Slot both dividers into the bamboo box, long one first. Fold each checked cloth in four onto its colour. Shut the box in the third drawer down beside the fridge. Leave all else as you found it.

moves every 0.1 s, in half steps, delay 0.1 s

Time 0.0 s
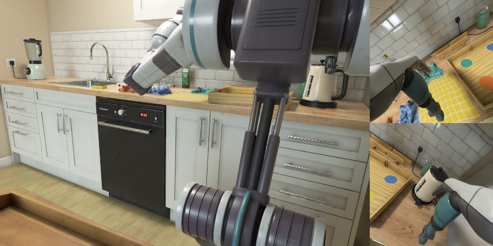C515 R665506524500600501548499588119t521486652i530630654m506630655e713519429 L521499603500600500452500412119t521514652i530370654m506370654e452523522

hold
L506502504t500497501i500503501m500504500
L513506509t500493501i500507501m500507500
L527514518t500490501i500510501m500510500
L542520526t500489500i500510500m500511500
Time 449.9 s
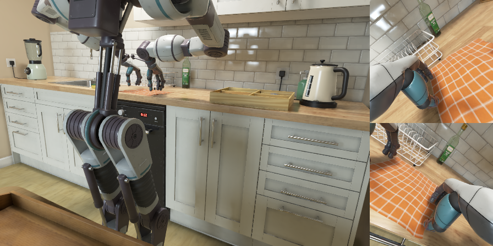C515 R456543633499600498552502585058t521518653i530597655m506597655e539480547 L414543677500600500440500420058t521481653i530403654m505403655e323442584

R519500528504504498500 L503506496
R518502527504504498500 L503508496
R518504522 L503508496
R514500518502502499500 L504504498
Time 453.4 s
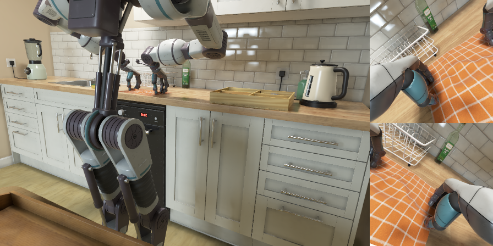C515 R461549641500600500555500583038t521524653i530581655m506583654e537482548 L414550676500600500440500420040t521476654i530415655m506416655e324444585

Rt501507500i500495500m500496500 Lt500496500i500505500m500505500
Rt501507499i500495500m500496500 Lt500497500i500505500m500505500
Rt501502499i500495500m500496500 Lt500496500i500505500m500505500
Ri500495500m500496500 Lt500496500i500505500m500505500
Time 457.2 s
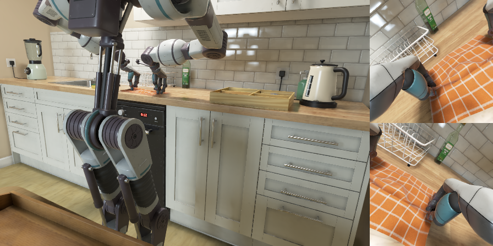C515 R462549642501600500555499583000t522542652i531558653m507557653e537482548 L414550676500600500440500420000t521456654i529437655m506441653e324444585

R504448500 L496450488500494500500
R505438497500496500500e517464503 L497438486500494500500e478482480
R505440493e520464503 L497440481500494500500e479482481
R510444488498496501500e524468499 L504446478500494500500
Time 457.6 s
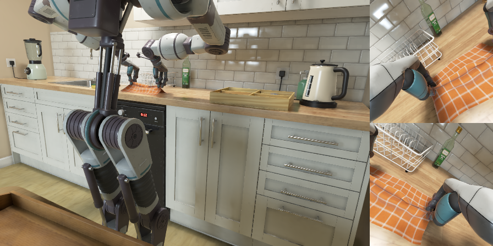C515 R463538642501600501553499585000t522542652i531558654m507557653e540477548 L414539674500600501444501417000t521456654i529437655m506441653e320442582

R516452483 L506456472498494501500
R523456475498498501500 L516456465498494501500
R524462463498496501500 L517462455498494501500
R526466458500496500500 L521466449
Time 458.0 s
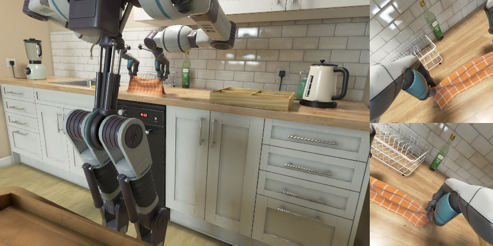C515 R467526636500600500551500586000t522542652i531558654m507557653e549470546 L416527665500600500448500415000t521456654i529437655m506441653e314440576

R527464457500496500500e544480480 L523466448500496500500
R527470457e545480477 L523472448498494501500
R529474456497498499500 L525476449
R530482453497498499500 L527482448497498499500
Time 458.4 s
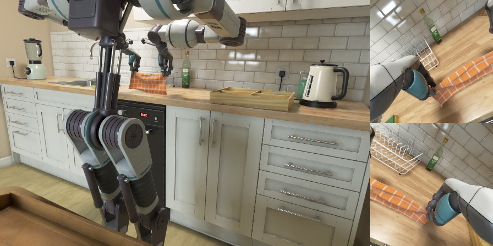C515 R472519627500600501549499587000t522542652i531558654m507557653e557467542 L420521655500600500451500413000t521456654i529437655m506441653e312440574

R531488451498498501500 L529488447499498498500
R531494446498498501500 L531494446500498500500
R533500445e544498467 L533500445
R534502444e544496467 L534502444
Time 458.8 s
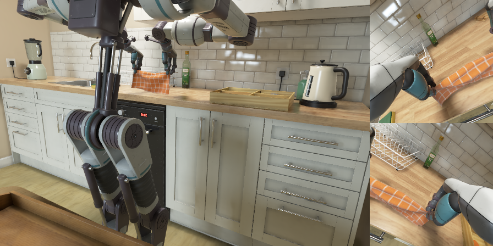C515 R479517616500600501548499588000t522542652i531558654m507557653e566467535 L427518644500600501452501412000t521456654i529437655m506441653e311440572

R534504444e542500463 L534504444
R532504443e541504461 L534504444
R533502445e538502460 L534502444
R533504442e538502460 L532504443
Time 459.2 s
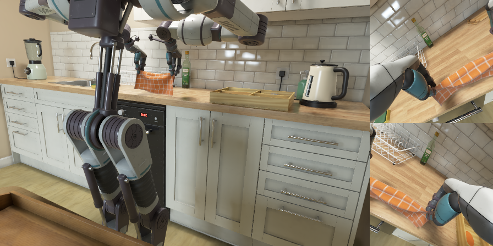C515 R487517604500600501548499588000t522542652i531558654m507556653e576467527 L434519632500600501452501412000t521456654i529437655m506441653e312440574

R534504444e539500458 L534504444
R534504444e538500456 L534504444
R534502444m500495497e535500455 L534502444
R532504443e534500453 L534504444
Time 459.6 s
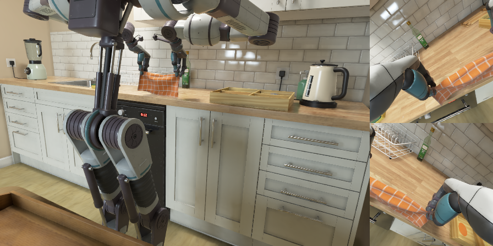C515 R495518590500600501548499588000t522542652i531558654m506556653e587467515 L442519618500600501452501412000t521456654i529437655m506441653e316439578

R532504443e534500453 L534504444
R531502446e532498452 L534504447e530492527
R529504451e529500456 L529504451e532492527
R522502464 L522500464
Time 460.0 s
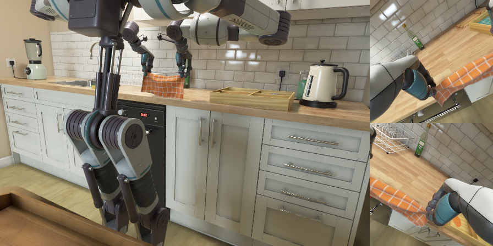C515 R501518580500600501548499588000t522542652i531558654m506556652e592467507 L448520607500600500452501412000t521456654i529437655m506441653e321439583

R513504478 L513504478
R504500491 L506500490
hold
L498502501
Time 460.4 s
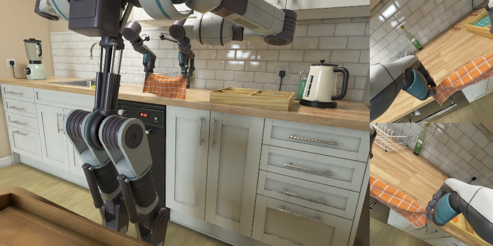C515 R504519576500600501548499588000t522542652i531558654m506556652e596467502 L451520603500600500452500412000t521456654i529437655m506441653e325438586

R500500500
hold
hold
hold
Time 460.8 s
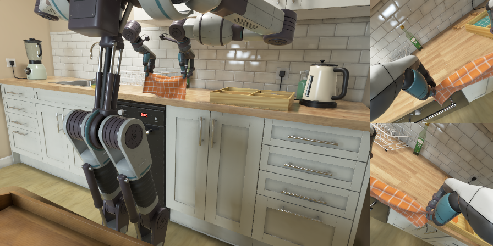C515 R504519576500600500548499588000t522542652i531558654m506556652e596467502 L451520603500600500452500412000t521456654i529437655m506441653e325438586

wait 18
R504504494 L504504494
R509510487 L507510487
R514518475 L512518476
R518524466 L516524469
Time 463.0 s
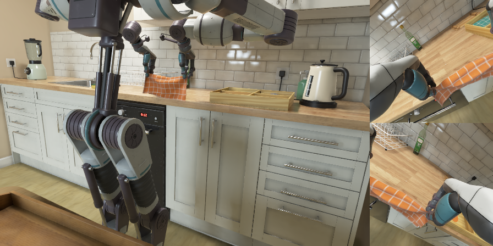C515 R505520574500600500548500588000t522542652i531558654m506556652e596468500 L451521602500600500452500412000t521456654i529437655m506441653e326439586

R521532462 L517530467
R518538466e516510461 L515536468
R511544478 L510544479
R506548495 L504550494e522516513
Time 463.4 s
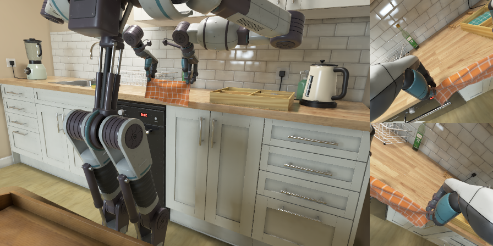C515 R509527567500600501548499588000t522542652i531558654m506556652e600471491 L455528594500600500452500412000t521456654i529437655m506441653e332443591

R508544512 L506546512
R516532528 L515532530
R523520540 L521520541
R527518544e501494502 L525516545
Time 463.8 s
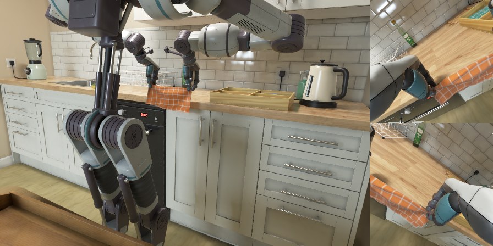C515 R511536570501600500548500588000t522542652i531558654m506556652e600475489 L457537598500600500452500412000t521456654i529437655m506441653e337445594

R527514549498500501500 L527512549500500500500
R528512551496500502500 L525512550498500501500e531492518
R528510551496500505500 L526510552495500503500
R530508550496500505500 L529506553493500504500
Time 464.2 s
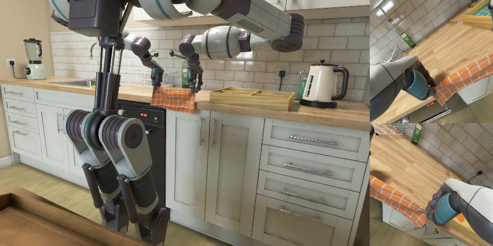C515 R516538579500600498548502588000t522542652i531558654m506556652e599473491 L462540607499600499452499412000t521456654i529437655m506441653e341444597

R530508550494500505500e497490513 L528508551491500505500
R528508551492500506500e495488516 L526508552492500506500
R528508551490500507500e493492517 L527506553491500505500
R529508553489500505500e492494520 L527506553491500505500
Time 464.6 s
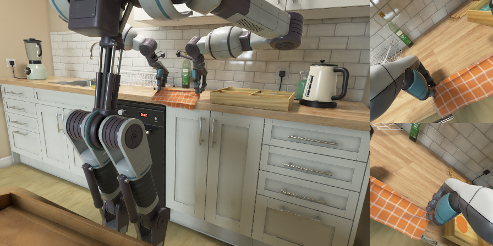C515 R523540591495600491548510587000t522542652i531559654m506556652e598471495 L469542619495599491452490413000t521456654i529437655m506441653e352441602

R529508553489500505500e489494523 L526508552489500505500
R529506553492500506500e489494523 L527506553489500505500
R530508550492500506500 L529506553489500505500
R530512550489500505500 L528510551489500505500
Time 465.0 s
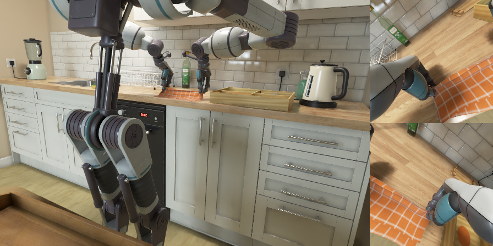C515 R528542601491598484547518587000t522542652i531559654m506556652e596470499 L474543629491598484452482414000t521456654i529437655m506441653e359440605

R529510553489500505500 L527508553491500505500e551496517
R528508551489502505500 L527508553492500506500e555494515
R526510547489502505500 L527508549490498507500e554502513
R528508546492500506500 L525506545489498505500e548506511
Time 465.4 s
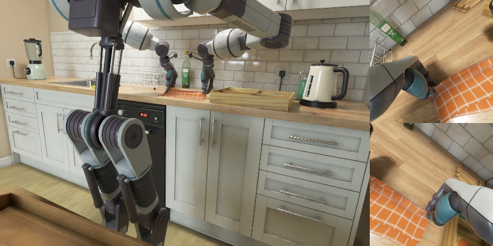C515 R534544612487596475546528584000t522542652i531559654m506556652e592470506 L480546640487596476453472416000t521456654i529437655m506441653e371440609

R520508535494500505500 L518508536493500504500e536506509
R513506520496500502500 L512504523e522504504
R505498509 L505496511500500500500
R503498501
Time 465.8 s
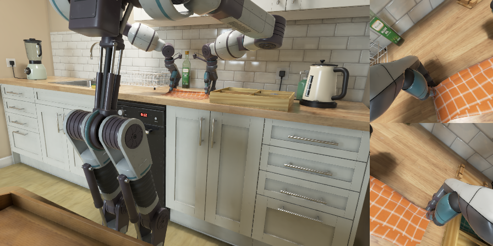C515 R538546620483594470545535582000t522542652i531559654m506556652e589471511 L485547647484594470455466418000t521456654i529437655m506441653e379441611

hold
hold
hold
hold
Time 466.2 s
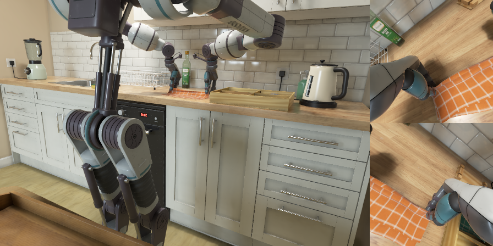C515 R539546620484594470545534583000t522542652i531559654m506556652e589470511 L485547647484594470455466418000t521456654i529437655m506441653e379441611

L498502501
L498502501
hold
R500500500
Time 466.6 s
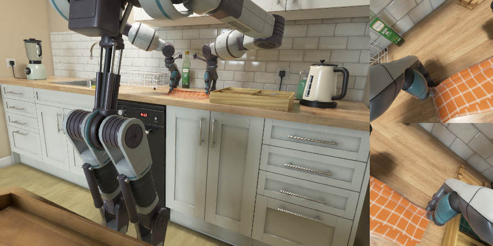C515 R539546620484594470545534583000t522542652i531559654m506556652e589470511 L485547648484594470455466417000t521456654i529437655m506441653e379441611

hold
hold
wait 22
R501500502 L500500504
R503500505t501518494i498491496m500502499 L501500506t503476491i500513495m500501499
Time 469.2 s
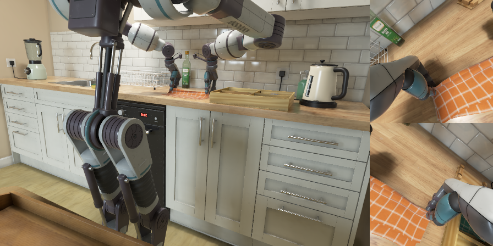C515 R539546620484594470545534583000t522542652i531559654m506556652e589470511 L485547648484594470455466417000t521456654i529437655m506441653e379441611

R505500506t500500499i499514503m500512501 L504498507t501497497i501490501m500484501
R505498506t499485501i500525502m500527503 L504498507t500515499i501478501m500468504
R504498507t500481501i499528500m500531503 L504500507t500522500i501475500m500474502
R504498507m500520501 L505500506i500483499m500486499
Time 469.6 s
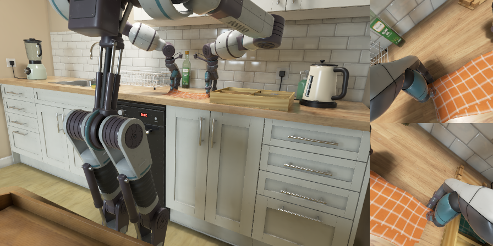C515 R540545621484594470545534582019t522536653i530576656m506575654e588470512 L485547649484594470455466417020t521461653i530423656m506419656e380441611

R504500507t500493500i499510499m500510500 L504500507t500509500i500491499m500495498
R504498507i500504500 L503498505t500502500
R501500506 L505498504
R503500505 L505498506
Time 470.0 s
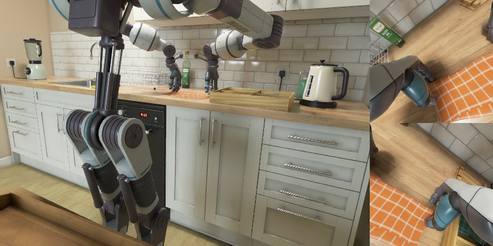C515 R540545623484594470545534583046t522525653i530591655m506591655e587470513 L486547651484594470455466418046t521475653i530410655m506410654e381441611

R504500507 L504500507
R504498507 L504500507
R504498507 L504500507
R504498507 L504498507
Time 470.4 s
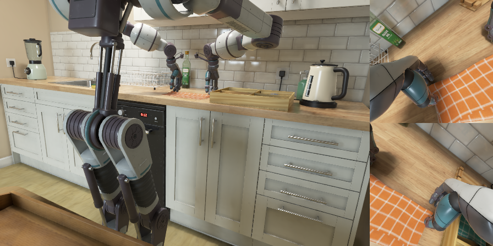C515 R541545624484594470545534583046t521525653i530591655m506591655e587470514 L487547652484594470455466418046t521475653i530409655m506410654e383442611

R504498507 L504498507
R506498508 L504498507
R508496512 L505496511
R507492514 L508492516
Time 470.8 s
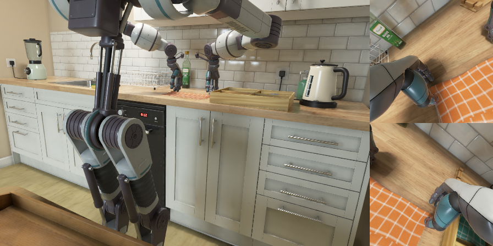C515 R542545626484594470545534583046t521525653i530591655m506591655e586470514 L488546654484594470455466418046t521475653i530409655m506410654e383442612

R509488518e495488512 L510488520
R510488520e495486512 L511486517
R509480518504500498500 L510480515504500498500e509486500
R506470512507500496500 L507470514507500496500e497480499
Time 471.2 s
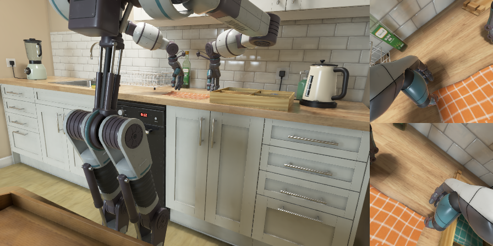C515 R544542630484594470545534583046t521525653i530591655m506591655e585468517 L490544658484594470455466418046t521475653i530409655m506410654e386442612

R505456509511500495500 L505456509511500495500e486476498
R502456504511500495500 L501454502511500495500e479478498
R501466502507500496500 L501468502507500496500
L501488502
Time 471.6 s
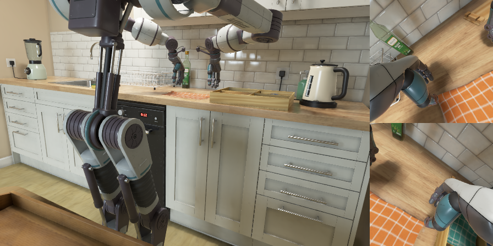C515 R545533632487596477546526585046t521525653i530591655m506591655e587465516 L491535660487596477454474415046t521475653i530409655m506410654e384437612

hold
hold
hold
R499498498
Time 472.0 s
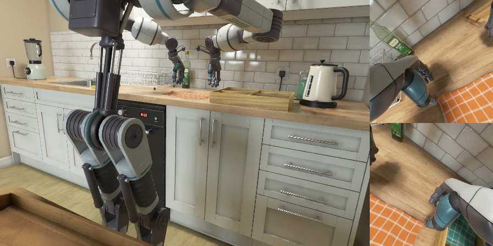C515 R545533632487597477546526585046t521525653i530591655m506591655e587464515 L491535660488596477454474415046t521475653i530409655m506410654e383437611

R498498496 L498498496
L498498496
hold
hold
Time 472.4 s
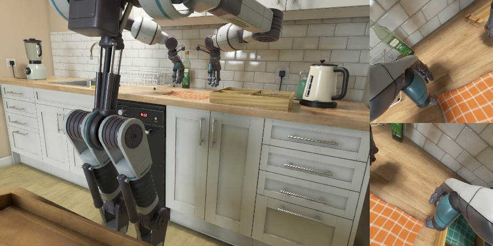C515 R545533631487597477546526585046t521525653i530591655m506591655e587464515 L491534659488597477454474415046t521475653i530409655m506410654e383436611

hold
hold
R496498500502496499500t500497500i500503500m500503500 L495496498502500499500
R490498498502490499500t500494500i500507500m500507500 L489492497
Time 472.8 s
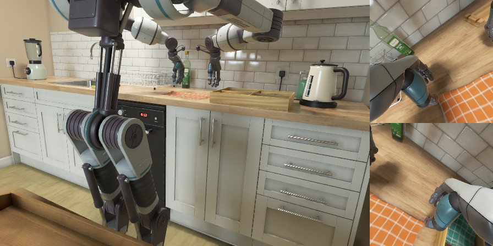C515 R545533632487597477546526585046t521525653i530591655m506591655e587464515 L491535660488597477454474415046t521475653i530409655m506410654e383436611

R483496497504482498500t500492500i500508500m500508500 L479488495502500499500
R477494498506476499500 L471484492504500498500
R472494498506472499500t500497500 L466482490504500498500
R472494498505470502500 L466480490504500498500
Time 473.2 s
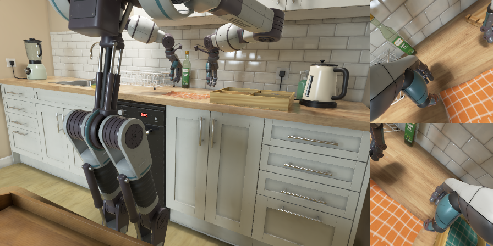C515 R541532631492597479533522592062t521517653i530599655m506599655e588464514 L486532658489597480454477415046t521475653i530409655m506410654e377435610

R472494498505470502500 L466480490503500496500
R472494498506470499500e505496493 L466480490503500496500
R472494498506468499500e504494495 L464482491504500498500
R474492498505470502500 L464480491504500498500
